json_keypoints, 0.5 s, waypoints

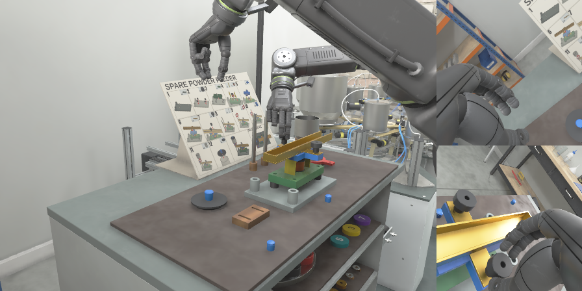R 519 -122 150, -3 5 -100, -51 86 6, 31, tips 12 17 104, 20 61 105, 6 61 105, -8 34 55, -18 33 50. L 533 138 321, 0 0 -100, -100 0 0, 25, tips 13 -21 105, 20 -58 105, 5 -58 105, -8 -34 56, -18 -33 50. Base. Camera 29 688 397, 64 -71 -29, -75 -67 0
{"right": {"points": [522.7, -128.1, 269.7, 531.9, -143.5, 148.4, 506.0, -99.8, 151.6], "thumb": [12.5, 17.4, 104.3], "index": [20.3, 60.8, 105.0], "middle": [5.6, 61.0, 104.9], "ring": [-8.0, 33.8, 55.3], "little": [-17.8, 32.8, 50.1]}, "left": {"points": [533.5, 138.0, 441.1, 510.8, 138.0, 321.1, 555.6, 138.0, 321.0], "thumb": [12.9, -20.6, 104.6], "index": [19.7, -57.9, 104.9], "middle": [5.4, -58.0, 105.3], "ring": [-8.0, -34.0, 55.9], "little": [-17.7, -33.1, 50.4]}, "base": [0.0, 0.0, 0.000]}

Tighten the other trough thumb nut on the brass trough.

{"right": {"points": [522.2, -131.1, 266.1, 526.9, -142.5, 145.1, 511.1, -106.3, 147.5], "thumb": [12.5, 22.4, 104.3], "index": [20.3, 54.4, 105.1], "middle": [5.6, 54.5, 104.9], "ring": [-8.1, 33.9, 54.7], "little": [-18.1, 33.3, 49.4]}, "left": {"points": [534.3, 138.2, 440.5, 511.3, 138.2, 320.6, 556.3, 138.2, 320.5], "thumb": [13.1, -19.7, 104.5], "index": [20.2, -57.6, 105.4], "middle": [5.4, -57.7, 105.3], "ring": [-8.0, -34.0, 56.0], "little": [-17.6, -33.1, 50.5]}}
